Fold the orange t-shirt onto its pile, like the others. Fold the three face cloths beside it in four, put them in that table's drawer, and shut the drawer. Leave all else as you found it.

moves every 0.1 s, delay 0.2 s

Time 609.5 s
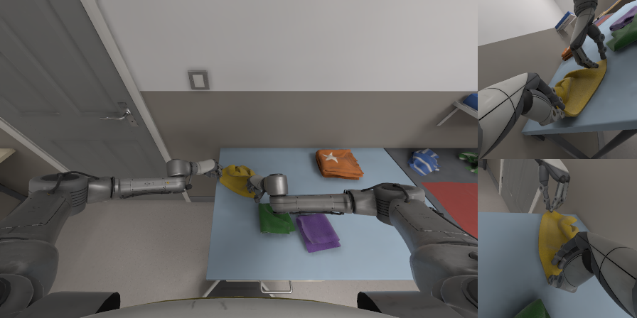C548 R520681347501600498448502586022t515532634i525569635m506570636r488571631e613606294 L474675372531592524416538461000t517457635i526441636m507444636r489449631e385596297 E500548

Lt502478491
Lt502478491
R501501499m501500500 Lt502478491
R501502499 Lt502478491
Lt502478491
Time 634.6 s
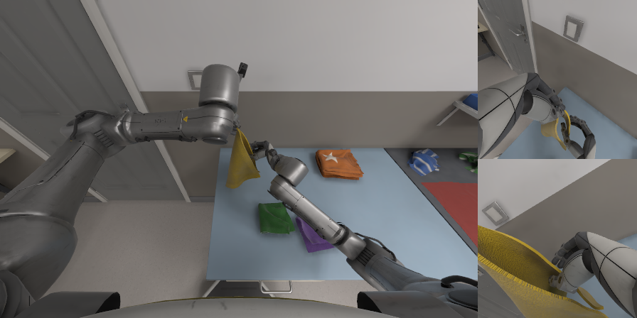C548 R511626367417546531534500594025t515530634i525571635m507572635r488572632e598636265 L500585358553578532578469446000t518452634i525443635m507444635r489449631e412567324 E500548

Lt502483493
Lt502483493
Lt502483493
Lt502483493
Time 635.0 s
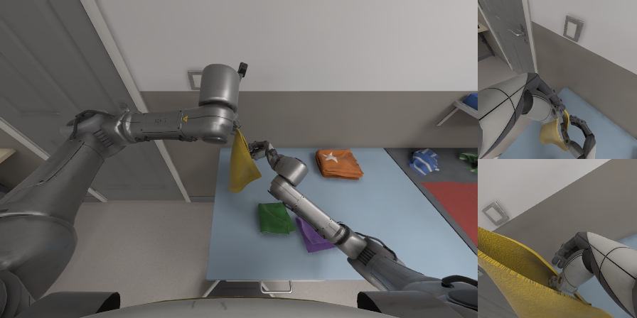C548 R511626367417546531534500594026t515530634i525571635m507572635r488572632e598636265 L500585358553578532578469446000t518452634i525443635m507444635r489449631e412567324 E500548

Lt502483493
Lt502483493
Lt502483493
Lt502483493
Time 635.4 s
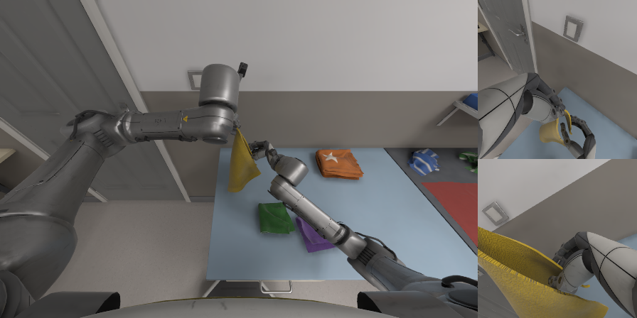C548 R511626367417546531534500594026t515530634i525571635m507572635r488572632e598636265 L500585358553578532578469446000t518452634i525443635m507444635r489449631e412567324 E500548

Lt502483493
Lt502483493
Lt502483493
Lt502483493
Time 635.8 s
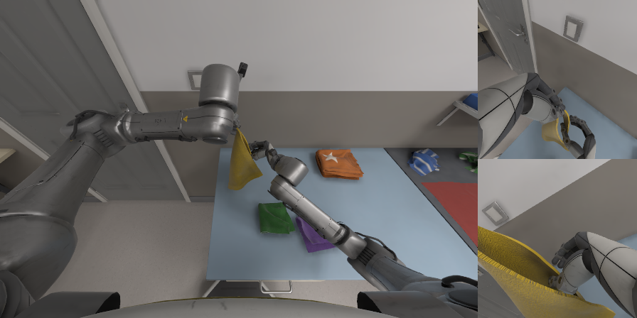C548 R511626367417546531534500594026t515530634i525571635m507572635r488572632e598636265 L500585358553578532578469446000t518452634i525443635m507444635r489449631e412567324 E500548

Lt502483493
Lt502483493
Lt502483493
Lt502483493
